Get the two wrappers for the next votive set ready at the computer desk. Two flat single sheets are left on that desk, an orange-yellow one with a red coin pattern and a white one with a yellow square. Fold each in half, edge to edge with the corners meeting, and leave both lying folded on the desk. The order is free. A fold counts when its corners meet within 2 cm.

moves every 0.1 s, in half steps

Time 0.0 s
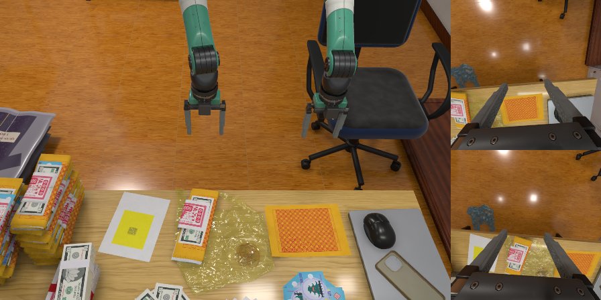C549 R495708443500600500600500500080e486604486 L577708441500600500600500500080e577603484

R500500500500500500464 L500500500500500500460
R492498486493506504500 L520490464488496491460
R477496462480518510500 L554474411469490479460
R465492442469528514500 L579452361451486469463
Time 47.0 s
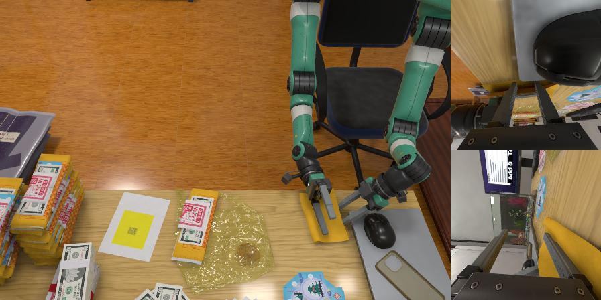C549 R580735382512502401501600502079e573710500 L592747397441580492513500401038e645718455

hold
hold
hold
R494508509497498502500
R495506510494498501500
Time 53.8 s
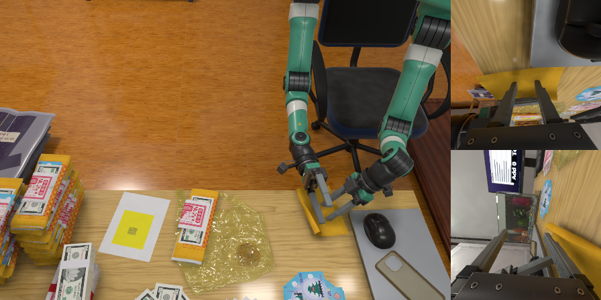C549 R577729387515503401500600503080e572716509 L583747401444582492513500401038e641718456

R502500485508500502500
R500500477510500501500
R497504476510500501500
R491510485
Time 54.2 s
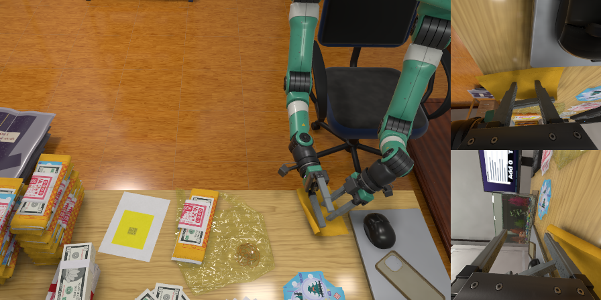C549 R577729383515508401499600508080e572714505 L583747401444582492513500401038e641718456

R487514494
R483518499
R484518500
R484518500
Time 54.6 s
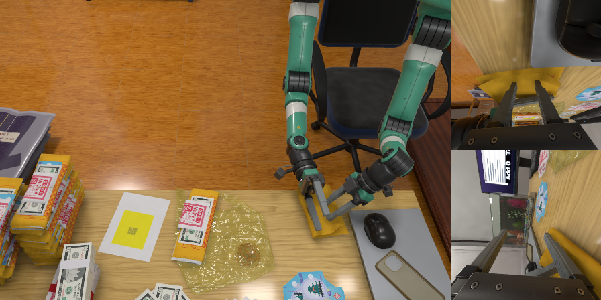C549 R574731382515509402499600508080e570712503 L583747401444582492513500401038e641718456

R487516501
R486514499
R484514500503502501500
hold
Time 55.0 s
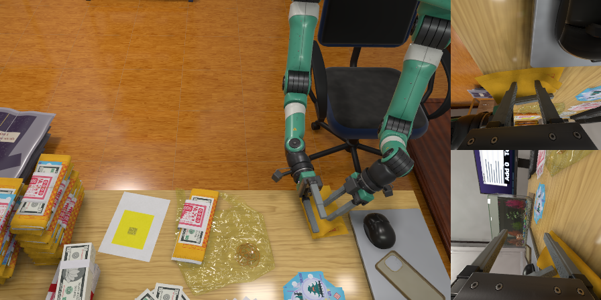C549 R573733381515509402499600509079e569711501 L583747401444582492513500401038e641718456

hold
hold
hold
hold
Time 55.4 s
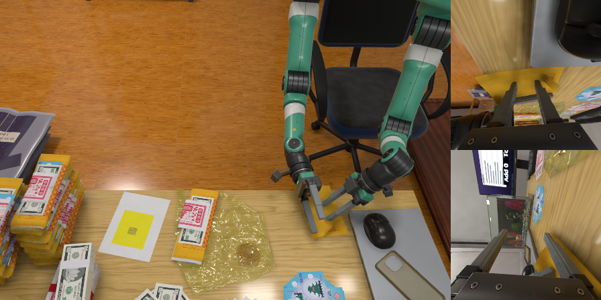C549 R572733381515509402499600509080e569711501 L583747401444582492513500401038e641718456

R494506506
R491506505
R486508504498500501500
R486508504
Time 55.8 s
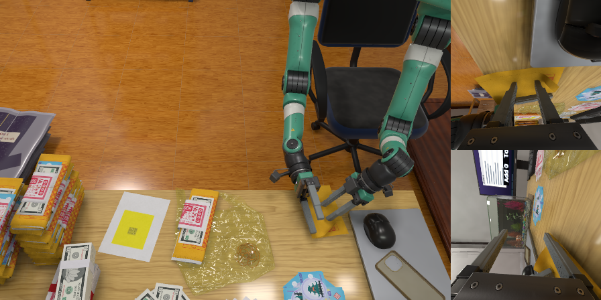C549 R571734381515509401499600509079e569710501 L583747401444582492513500401038e641718456

R486508504
R487508506
R487510506501498502500
R489512505
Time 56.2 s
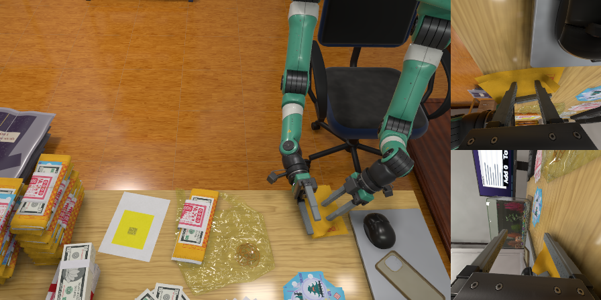C549 R569735381515509402499600509080e568709500 L583747401444582492513500401038e641718456

R491514505
R495514503501500502500
hold
R499510505
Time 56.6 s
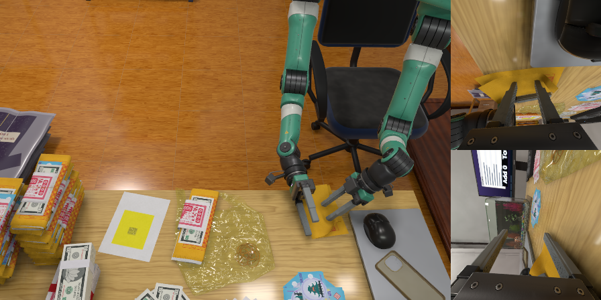C549 R568736381515509402499600509079e567708498 L583747401444582492513500401038e641718456

hold
hold
hold
R501488509498500501500
R501468513496500500500
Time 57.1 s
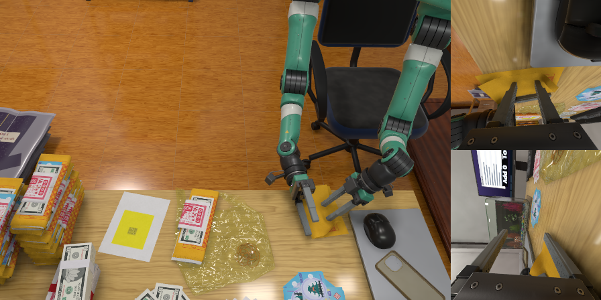C549 R568735381515509402499600509080e567708499 L583747401444582492513500401038e641718456

R518456517491500501500
R535456519490500499500
R554472516
R556488515495500499500
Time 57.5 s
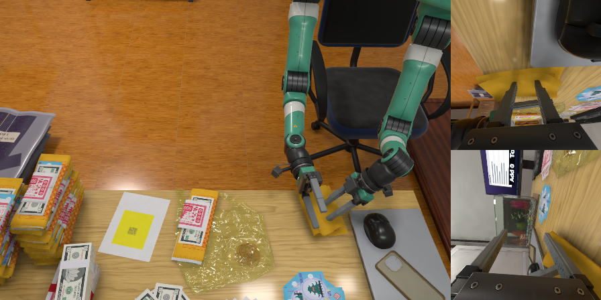C549 R574728383515505401500600505080e570713504 L583747401444583492513500401038e640718456

R549508512
R537524508
R522532505
R509532504
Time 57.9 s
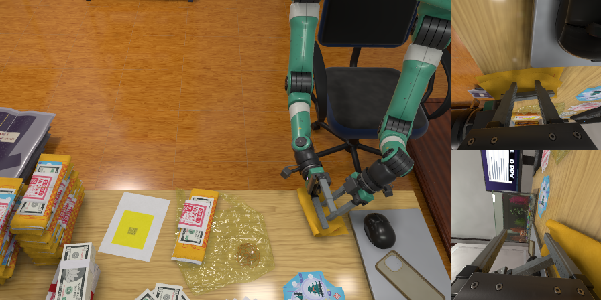C549 R580732384515504401500600504080e573714505 L583747401444583492513500401038e640718456

R497526502
R487518501
R478510499
R473504498
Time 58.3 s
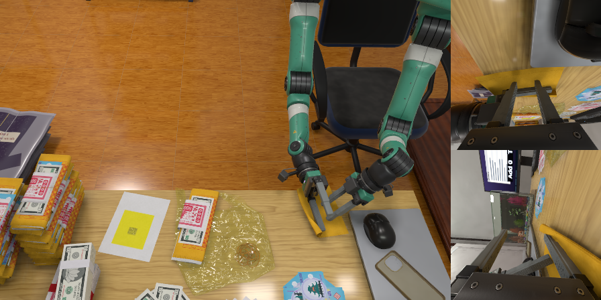C549 R578735384515503401500600503080e572713504 L583747401444582492513500401038e641718456

R470502497
R468502498
R467504499
R468504498
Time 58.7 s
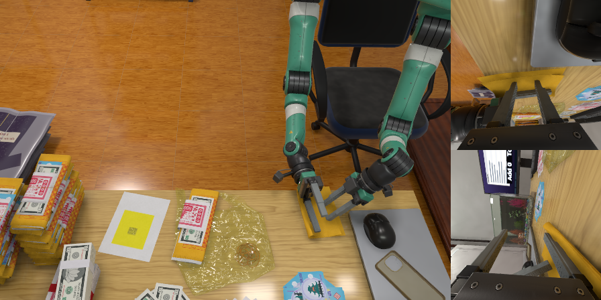C549 R574735383515504401501600504079e570711502 L583747401444582492513500401037e640718456

R471504499
R472504500
R473504502
R476506503
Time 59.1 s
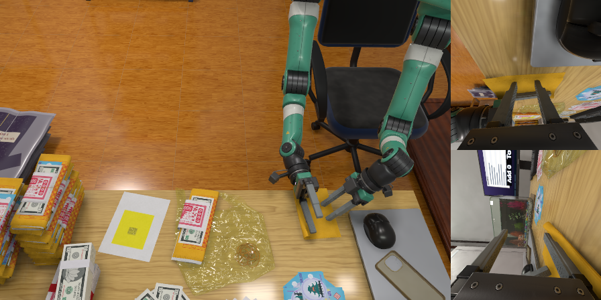C549 R571735383515504401501600504079e569710501 L583747401443582492513500401038e640718456

R479508504
R481510504
R483510506
hold
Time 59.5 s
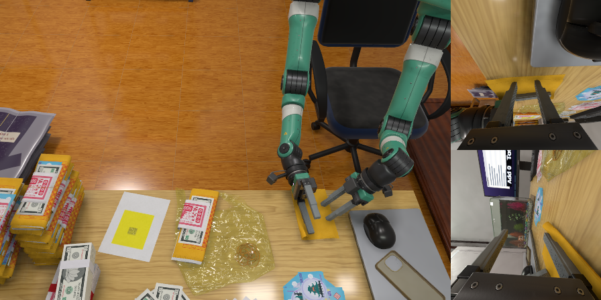C549 R570735382515504401502600504078e568709499 L583747401443582492513500401038e641718456

hold
hold
R494510506
R499510505
L504502502501506497500
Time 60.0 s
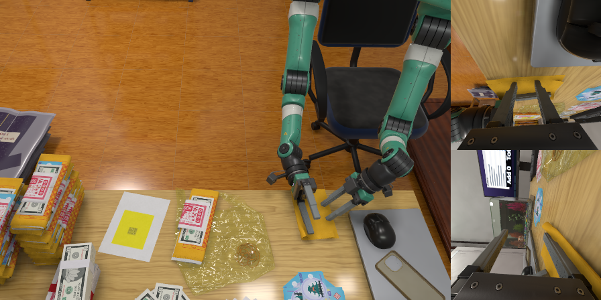C549 R570735382515504401501600504078e568709499 L583747401443582492513500401037e641718456

L502492499501510497500
L495486496501512497500
L483482491499510498500
L468486489
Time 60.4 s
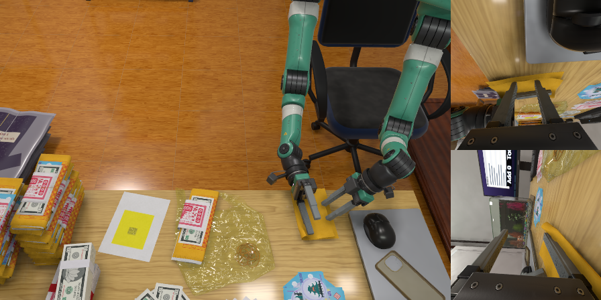C549 R570735382515504401500600504078e568708499 L582745400444583496508500400038e639716453

R498508508498500501500 L459492490500504500500
L460500492
L466506495
L479514496
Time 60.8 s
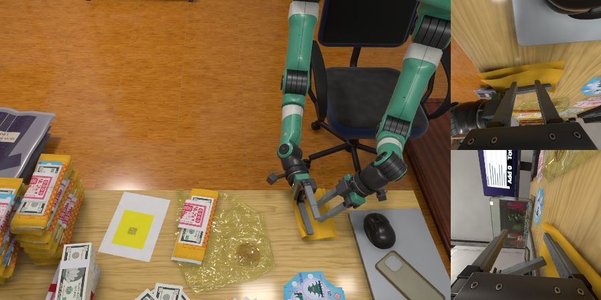C549 R570735382515504401499600504078e568708499 L576745398444583497506500400038e636713450

L488516500
L494518501
L497518502
L497514502
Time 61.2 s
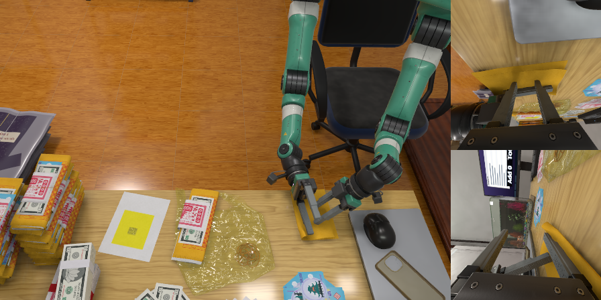C549 R570735382515504401499600504078e568708499 L574747398444583497506500400038e635713451

hold
R498502508
R499496510498500501500
R501496513498504513500
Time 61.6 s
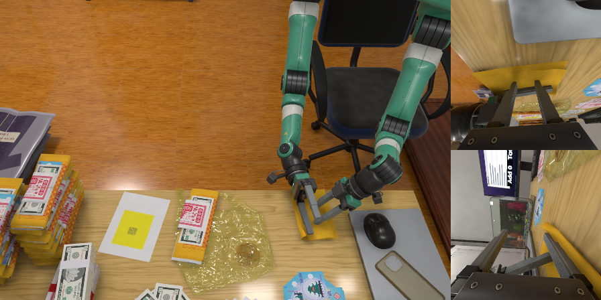C549 R570735382515504401499600504080e568709499 L574747398444583497506500400038e635713451

R504496519497510525500
R507498519494512536500
R506498517493512539500
R500500516495508538500
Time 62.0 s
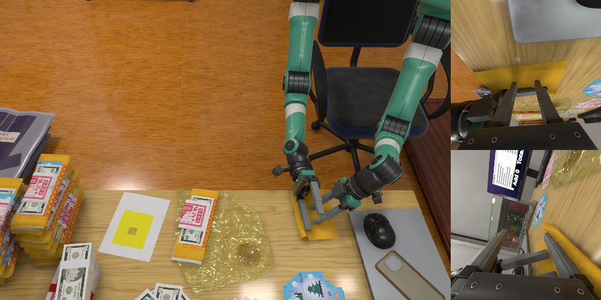C549 R570734385507503400479598501080e570713504 L574747398444582497506500400038e635713451

R497500514497504534500
R492500510498500524500
R489500505
R485500502
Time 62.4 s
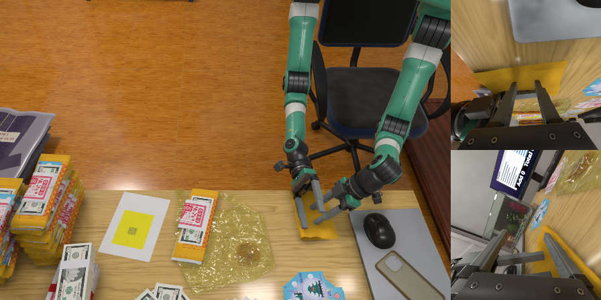C549 R569734386506503400466594500080e571715506 L574747398443582497506500400038e635713451

R484502500 L499512503
R482502501
R480502502
R479502501501502495500
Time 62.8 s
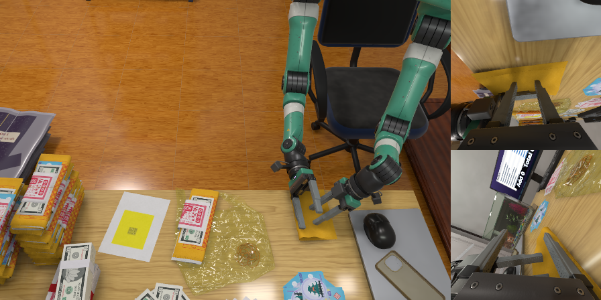C549 R567734386507502400466594500079e570714506 L573747397443582496506500400038e635713451

R482504501501502486500
R482506501502502480500
R480506502501500478500
R480506502501500478500
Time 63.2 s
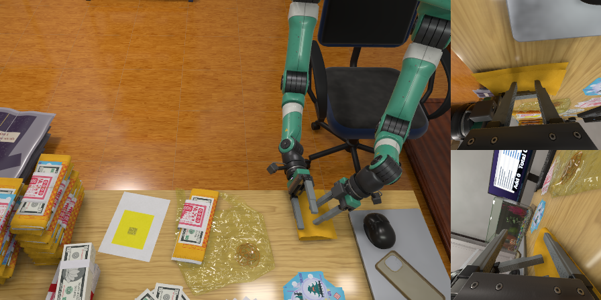C549 R566734386507503400478597501079e569714505 L573747397443582496506500400038e635713451

R480506502500500477500
R480506502500502477500
R481508504500502477500
R481508504501502478500
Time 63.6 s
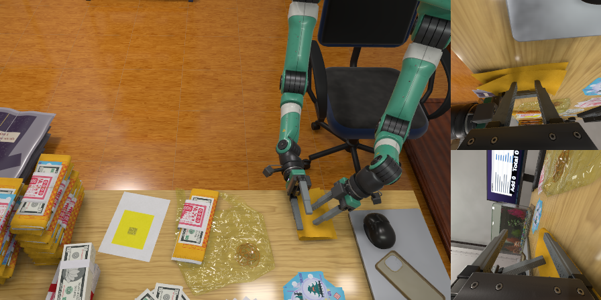C549 R563735385506503400492600502078e568713504 L573747397443582496506500400038e635713451

R484508505499500479500
R487508506501500486500
hold
hold
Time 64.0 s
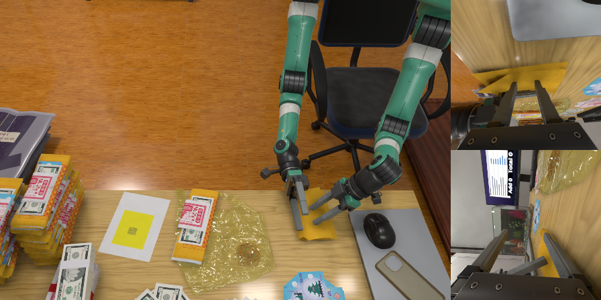C549 R562735385507503400501600503078e567713504 L573747397443582496506500400038e635713451

hold
hold
R495490508
R492474510 L503510505
R488458519499500503500 L503504505
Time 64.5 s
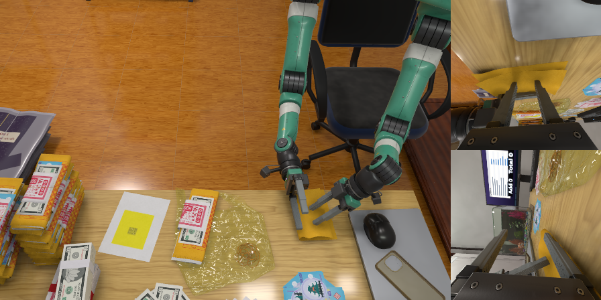C549 R562733386506504400500600504080e567714505 L573747397443582496506500400038e635713451

R484452531 L505494504
R482456551 L505486504
R480464568 L505474501
R482476590 L508464498500500500500
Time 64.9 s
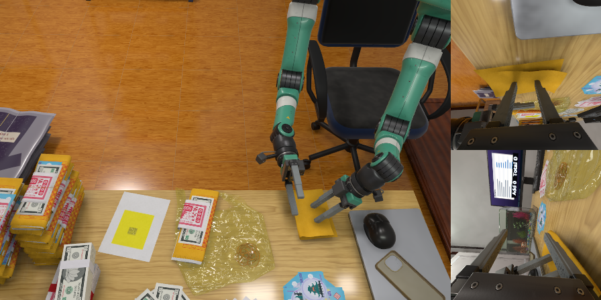C549 R558726394507504400500600504080e567719514 L574744398444583497506500400038e635712450

R487488606 L514456496499500503500
R490496616 L519452496500500504500
R493496619 L525450494500500507500
R492496617497500499500 L534452494500500512500
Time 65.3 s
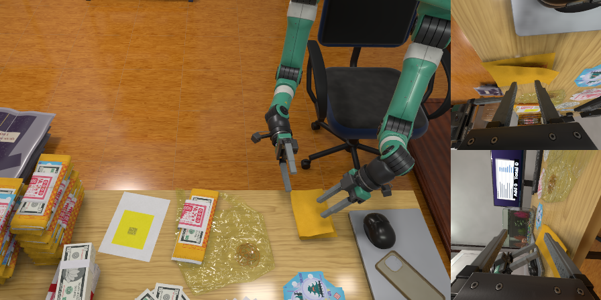C549 R556725414506504400500600504080e569726532 L578736397441581496506500400038e636711448

R493496612 L547454493499500514500
R498498578 L556458492500500516500
R500498539 L556458492499500514500
L538472493499500510500
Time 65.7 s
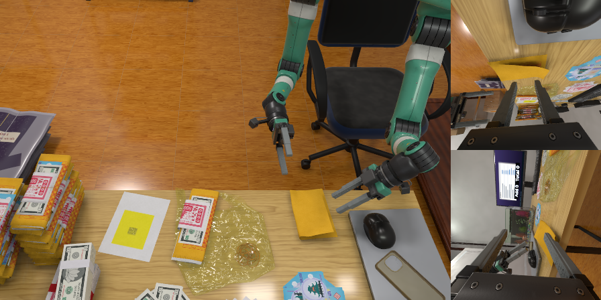C549 R555725427506503400500600503080e573729545 L587728396434575496506500400038e642712447

L519484496
hold
hold
hold
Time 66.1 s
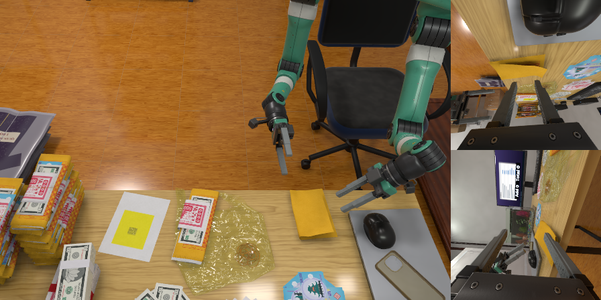C549 R555725427506503400500600503080e573729545 L588727396433575496506500400038e644712447

hold
hold
R499502498
hold
hold
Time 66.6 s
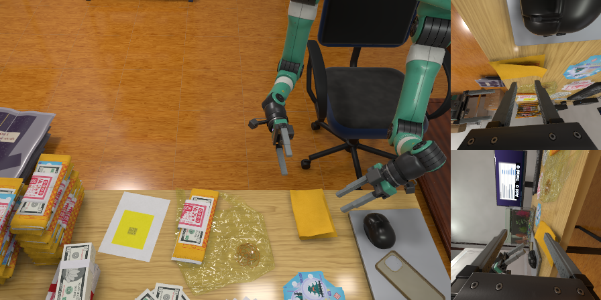C549 R555725426506503400500600503080e572729545 L588727396434575496506500400038e644712447

R499500498
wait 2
R505498457
R510498412503500501500
R513496375505500501500
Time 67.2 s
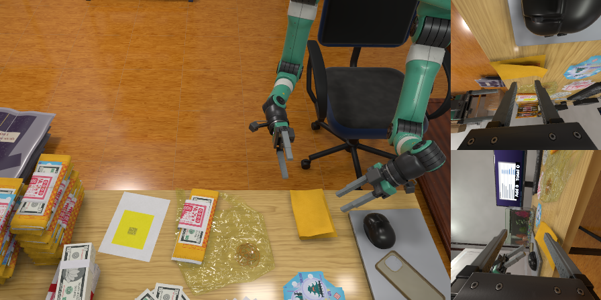C549 R555725421506503400500600503080e571728540 L588727396434575496506500400038e644712447

R514496368
R514500372507500500500
R514504377507500500500
R513510382510500501500
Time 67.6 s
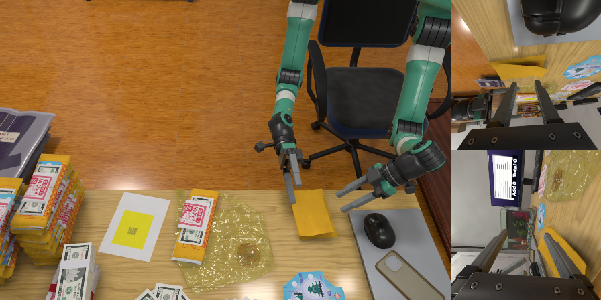C549 R558724398507506400500600506080e568722519 L588727396434575496506500400038e643712447

R510514389510500501500
R510522408510500501500
R505528427509500499500
R503532451
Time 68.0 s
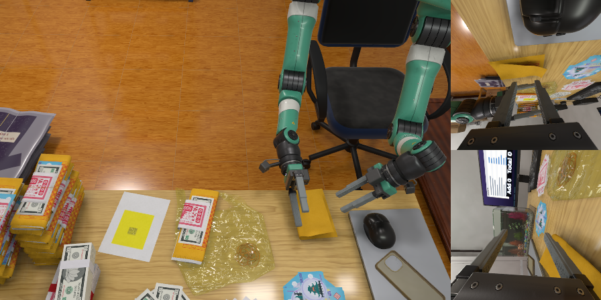C549 R560727381507511401499599511080e566711502 L588727396434575496506500400038e644712447

R500532469
R500530484503502501500
R499526494
R499524498
